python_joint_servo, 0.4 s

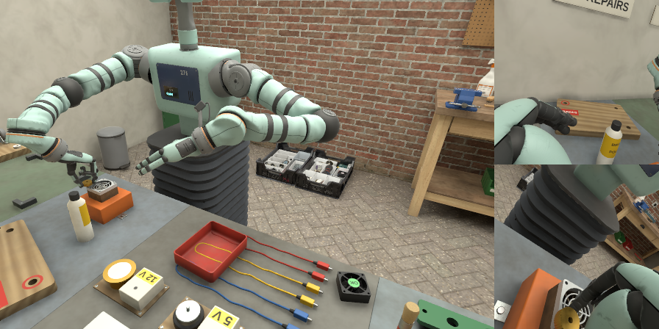R joints 82 19 -67 50 156 -125 -68, 479 -15 102, 0 1 -100, -93 36 1, 11, tips 10 24 104, 13 56 105, 6 38 52. L joints 11 74 -5 124 102 -45 63, 435 230 218, 1 -82 -58, -100 -1 0, 81, tips 13 10 103, 18 -89 104, 3 -89 105. Torso joints 284. Base. Camera 889 740 544, -78 -44 -45, -50 86 3
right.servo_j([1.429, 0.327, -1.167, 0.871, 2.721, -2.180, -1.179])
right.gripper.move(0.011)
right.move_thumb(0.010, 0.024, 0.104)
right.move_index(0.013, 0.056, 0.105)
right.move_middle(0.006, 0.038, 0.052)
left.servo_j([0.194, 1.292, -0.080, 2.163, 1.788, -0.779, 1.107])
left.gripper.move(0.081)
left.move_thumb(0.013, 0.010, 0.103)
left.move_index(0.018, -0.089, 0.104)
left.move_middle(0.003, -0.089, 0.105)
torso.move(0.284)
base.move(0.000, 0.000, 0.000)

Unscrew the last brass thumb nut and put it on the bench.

right.servo_j([1.259, 0.569, -1.054, 1.313, 2.311, -1.559, -0.698])
right.gripper.move(0.016)
right.move_thumb(0.010, 0.020, 0.104)
right.move_index(0.013, 0.061, 0.105)
left.servo_j([0.191, 1.290, -0.079, 2.158, 1.795, -0.780, 1.098])
